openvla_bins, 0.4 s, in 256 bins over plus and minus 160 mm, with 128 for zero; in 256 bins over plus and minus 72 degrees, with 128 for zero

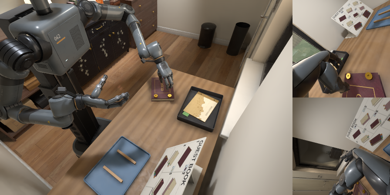R -126 -44 661, 65 -70 32, 76 64 -13, 96, tips 17 -13 122, 29 106 123, 6 107 125, -18 107 121. L 116 -84 1005, 16 71 69, -50 -55 67, 58, tips 16 -10 124, 27 -84 125, 6 -84 125, -13 -40 67. Camera 812, -5 -68 -73

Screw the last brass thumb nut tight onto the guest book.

128 128 128 128 128 128 255 128 128 128 128 128 128 128 128 128 128 128 128 89 92 115 119 142 115 255 129 140 127 129 116 127 128 115 127 128 128 128
